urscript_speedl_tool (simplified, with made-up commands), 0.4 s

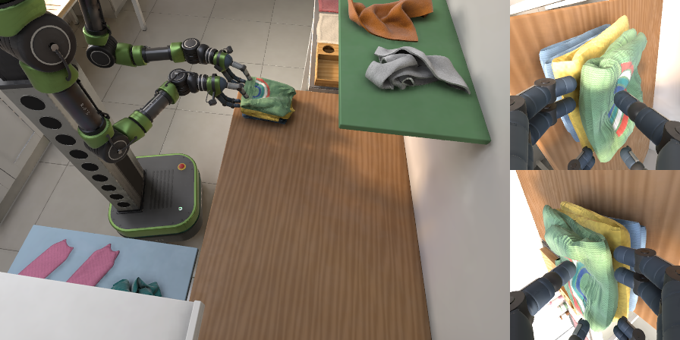R -55 868 843, 79 61 1, -61 79 10, 36, tips 0 -27 146, 12 26 147, -12 26 147. L -40 868 948, 76 61 -23, 53 -78 -33, 36, tips 0 27 146, 12 -26 147, -12 -26 147. Base. Camera 1766, 0 86 51, 100 0 0

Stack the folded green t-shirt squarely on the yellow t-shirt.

right: speedl(in_tool([0.000, 0.012, -0.031, 0.00, 0.00, 0.00]), a=5)
right: rq_move(177)
right: set_thumb([0.000, -0.003, 0.000])
right: set_index([0.000, 0.005, 0.000])
right: set_middle([0.000, 0.000, 0.000])
left: speedl(in_tool([-0.002, -0.010, -0.030, 0.00, 0.00, 0.00]), a=5)
left: rq_move(175)
left: set_thumb([0.000, 0.005, 0.000])
left: set_index([0.000, -0.005, 0.000])
left: set_middle([0.000, -0.003, 0.000])
set_base([0.000, 0.000, 0.000])
